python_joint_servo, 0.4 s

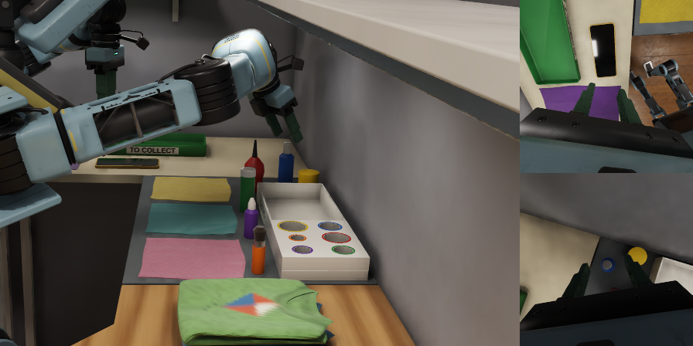R joints 144 14 -96 63 82 -75 49, 745 -92 900, 51 1 -86, 3 -100 1, 62. L joints 136 46 -65 113 109 -116 28, 453 222 940, 0 0 -100, -71 -71 0, 40. Torso joints 220. Base. Camera -166 -1295 1239, 55 79 -28, 83 -56 5
right.servo_j([2.517, 0.242, -1.679, 1.093, 1.430, -1.303, 0.849])
right.gripper.move(0.062)
left.servo_j([2.379, 0.802, -1.126, 1.969, 1.897, -2.027, 0.481])
left.gripper.move(0.040)
torso.move(0.220)
base.move(0.000, 0.000, 0.000)

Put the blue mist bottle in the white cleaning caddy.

right.servo_j([2.471, 0.243, -1.689, 1.106, 1.393, -1.268, 0.874])
